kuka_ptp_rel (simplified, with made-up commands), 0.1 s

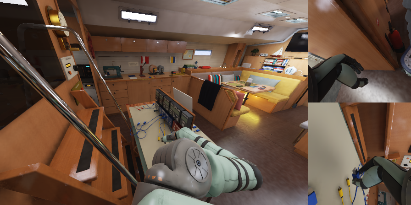R joints -56 28 43 105 103 -43 -85, 73 -629 914, 20 -55 -81, 94 34 -1, 4, tips 13 28 104, 13 51 106, 6 38 53. L joints -26 32 -26 73 15 2 10, 134 341 608, 1 -1 -100, -99 17 -1, 22, tips 12 -22 104, 18 -57 105, 4 -57 105. Torso joints 351. Base. Head -75 27. Camera 29 -89 1511, 21 -86 -47, -97 -26 3

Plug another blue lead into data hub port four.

R: PTP_REL {A1 0.51, A2 1.40, A3 0.38, A4 -0.85, A5 5.55, A6 -5.14, A7 -4.61}
R: GRIP(0.0)
R: SET_thumb({thumb_x 0.5, thumb_y 1.7, thumb_z -0.5})
R: SET_index({index_x 0.5, index_y -1.4, index_z -0.9})
L: GRIP(22.9)
